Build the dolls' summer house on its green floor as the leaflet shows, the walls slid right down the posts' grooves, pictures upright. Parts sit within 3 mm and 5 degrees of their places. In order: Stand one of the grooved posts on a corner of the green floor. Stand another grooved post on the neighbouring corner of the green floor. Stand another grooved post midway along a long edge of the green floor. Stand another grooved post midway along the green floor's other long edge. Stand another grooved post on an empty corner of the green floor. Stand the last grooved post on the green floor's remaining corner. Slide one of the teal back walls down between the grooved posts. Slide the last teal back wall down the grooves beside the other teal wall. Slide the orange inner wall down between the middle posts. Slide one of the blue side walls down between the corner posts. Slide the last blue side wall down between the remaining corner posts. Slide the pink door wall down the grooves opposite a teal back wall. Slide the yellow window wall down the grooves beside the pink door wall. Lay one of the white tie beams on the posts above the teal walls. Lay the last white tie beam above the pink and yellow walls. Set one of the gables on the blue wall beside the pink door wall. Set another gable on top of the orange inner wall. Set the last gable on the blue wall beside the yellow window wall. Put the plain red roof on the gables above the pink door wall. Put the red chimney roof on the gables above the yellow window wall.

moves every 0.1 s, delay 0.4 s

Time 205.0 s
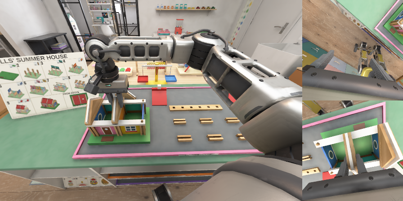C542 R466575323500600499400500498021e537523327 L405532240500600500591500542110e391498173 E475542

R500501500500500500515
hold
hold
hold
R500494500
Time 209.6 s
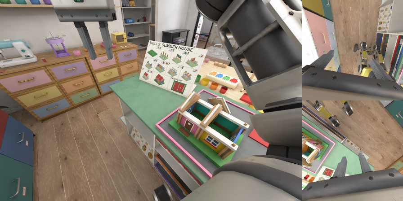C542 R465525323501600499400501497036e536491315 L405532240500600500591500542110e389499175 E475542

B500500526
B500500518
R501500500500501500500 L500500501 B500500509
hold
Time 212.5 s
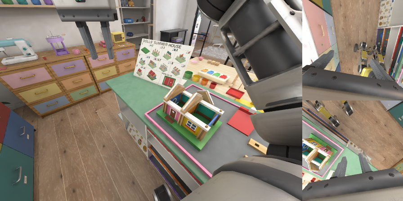C542 R466525323500600499400500498036e537491315 L405532241500600500591500542110e390498176 E475542

B500500454
B500500464
B500500475
R499500499 L500500499 B500500488
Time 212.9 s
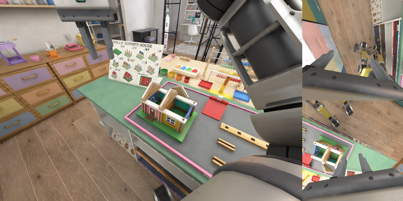C542 R466525323500600499400500498036e536491315 L405532241500600500591500542110e390498175 E475542

hold
L499500499
hold
L500500500
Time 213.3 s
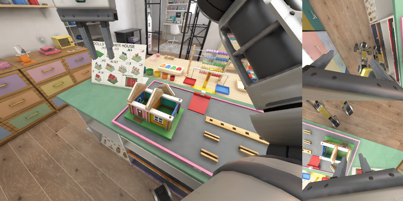C542 R466525323500600499400500498036e534491315 L405532241500600500591500542110e391498173 E475542

hold
hold
R505506506500498500510
R512512514500496500500
R519518521500494500500
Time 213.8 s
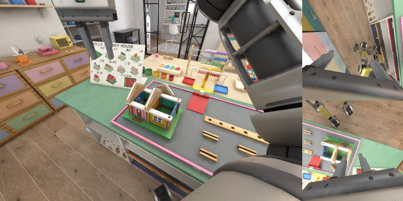C542 R466525323501600499400501498036e534491315 L405532240500600500591500542110e391498173 E475542

R523523526500492500500
R526527529500491500500
R527528531500491500500
R527528532500491500500
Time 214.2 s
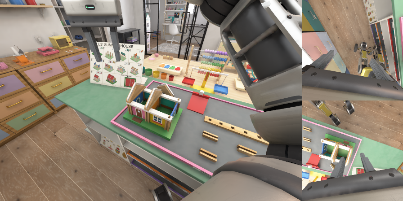C542 R469529327500600499400500494046e537493317 L405532240500600500591500542110e391498173 E475542

R528528532500491500500
R528528532500491500500
R528528532501490500500
R527528532501490500500
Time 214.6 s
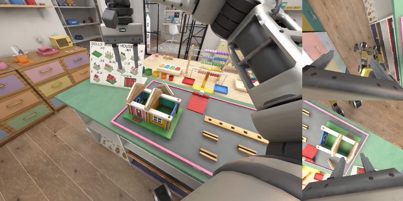C542 R482542342501600499402500478046e550503323 L405532240500600500591500542110e391498173 E475542

R527528531500491500500
R528528531500491500500
R528528532501491500500
R528528532501491500500
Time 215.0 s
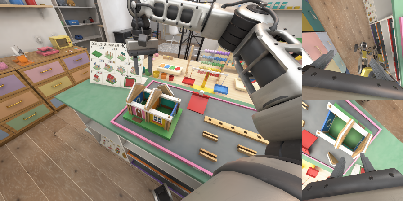C542 R495555357500600500407500464046e559511325 L405532240500600500591500542110e391498173 E475542

R527528532500490500500
R527528532500490500500
R527528531501491500500
R524526528501492500500
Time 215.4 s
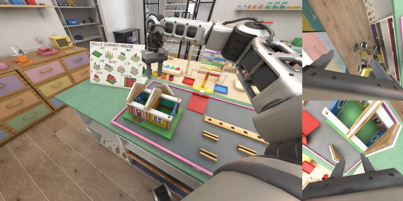C542 R507568371500600500413500451046e563518326 L405532240500600500591500542110e391498173 E475542

R520522524500493500500
R515517517500494500500
R510512511501496500500
R505505506
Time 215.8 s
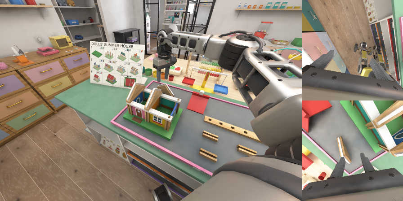C542 R519580384500600499420500440046e563525327 L405532240500600500591500542110e391498173 E475542

R501501502
hold
hold
R500510500
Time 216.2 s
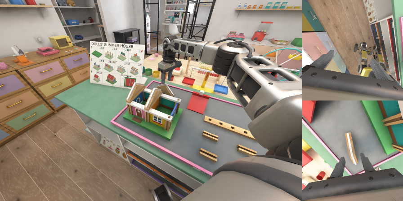C542 R524586390500600500424500435046e560528328 L405532240500600500591500542110e391498173 E475542

R500521500
R500529500
R500531500500499501500
R500525500
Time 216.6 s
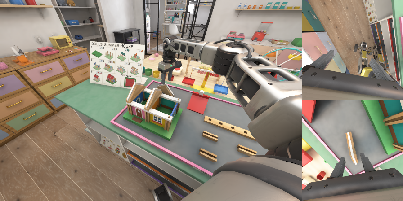C542 R524586390500600500424500435046e560528328 L405532240500600500591500542110e391498173 E475542

R500516500500500500500
R500508500
hold
hold
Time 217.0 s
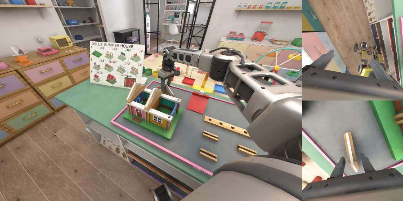C542 R524600390500600500425499434046e559534328 L405532240500600500591500542110e391498173 E475542

hold
R500499500500500500460
R500500500500500500460
R500500500500500500462
hold
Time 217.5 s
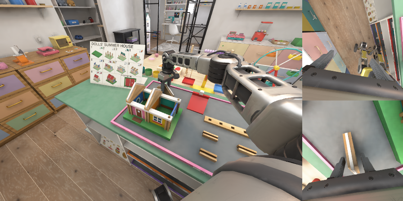C542 R524602390500600500425500434046e559535328 L405532240500600500591500542110e391498173 E475542

R500497500
R500492500
R500483500
R500474500
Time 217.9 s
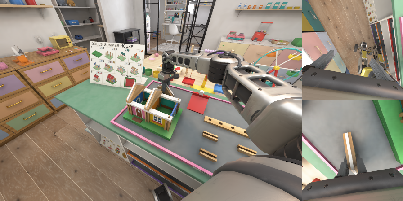C542 R524601390500600500425500434021e559535328 L405532240500600500591500542110e391498173 E475542

R500472500e503483500 Le500500500
R500476500
R500484500
R500493500
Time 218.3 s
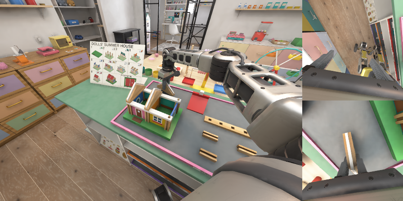C542 R524596390500600500425500434021e560533328 L405532240500600500591500542110e391498173 E475542

hold
hold
R500495494500503500500
R500489488500507500500
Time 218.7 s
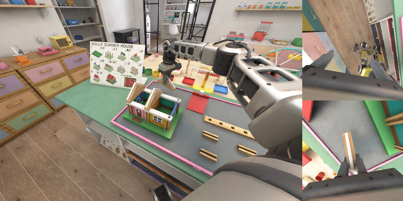C542 R524587390500600500425500434021e560528328 L405532240500600500591500542110e391498173 E475542

R501483483500510500500
R501479478500512500500
R501477474500514500500
R501476472499515500500
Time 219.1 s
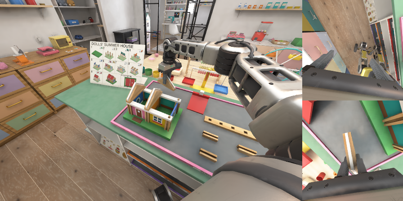C542 R524585387500600500421500438021e564526327 L405532240500600500591500542110e391498173 E475542

R500475472499516500500
R500476472499516500500
R501481471499516500500
R501487470500517501500
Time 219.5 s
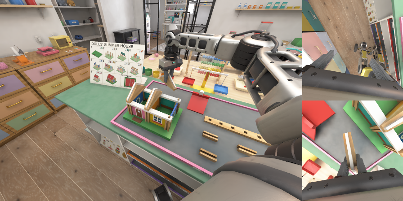C542 R525575376500600500410500456021e574521324 L405532240500600500591500542110e391498173 E475542

R500493469500518500500
R500497469499518500500
R500499469499517500500
R501499468499517500500
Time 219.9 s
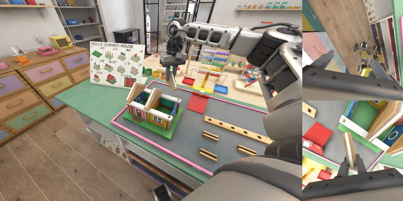C542 R525567363500600501402500480021e582518320 L405532240500600500591500542110e391498173 E475542

R501499468500518500500
R501500469500518500500e511498492
R501500469499518500500e510496492
R500500469499518500500
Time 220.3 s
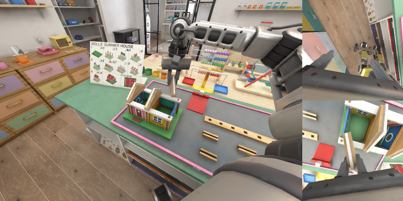C542 R525566351500600500400500503021e587518317 L405532240500600500591500542110e391498173 E475542

R500501472500516500500
R501503477500513500500
R500507484499509500500
R500509491499505500500
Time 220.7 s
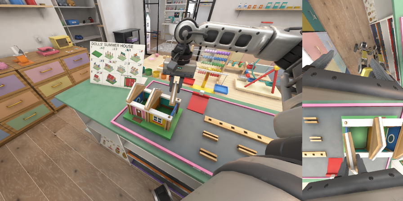C542 R525566335500600501406500534021e593518312 L405532240500600500591500542110e391498173 E475542

R500507496500502500500
hold
hold
hold
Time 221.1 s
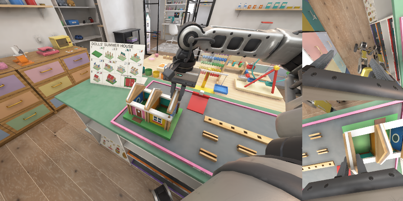C542 R525568328500600500412500547021e595518311 L405532240500600500591500542110e391498173 E475542

R500505500499501501500
R501509499
R501510500
R500508500
R500507500
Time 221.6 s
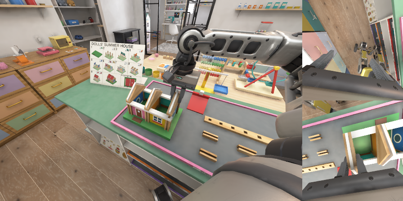C542 R525569327500600500412500548021e596519311 L405532240500600500591500542110e391498173 E475542

R500507500
hold
hold
R500501500
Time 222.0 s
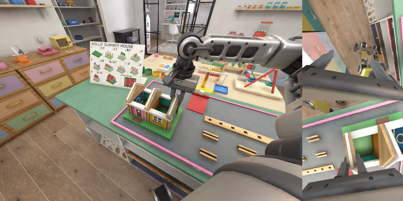C542 R526574327499600499413500549021e596521311 L405532240500600500591500542110e391498173 E475542

hold
R500501500500500500515
hold
hold
hold
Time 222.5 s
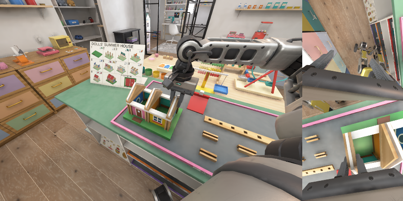C542 R526575327500600500413500549021e596521311 L405532240500600500591500542110e391498173 E475542

R500498500
R500489500
R500478500
R502467500
